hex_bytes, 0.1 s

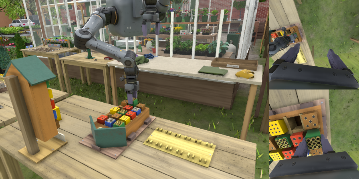R -36 522 1091, 1 100 0, 54 -1 84, 43. L 104 131 1280, 0 100 0, 84 0 54, 94. Base. Camera 657, -2 38 93, 100 5 0

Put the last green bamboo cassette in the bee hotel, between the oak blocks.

7F97FF843800800800A59800800800800800800000800800800
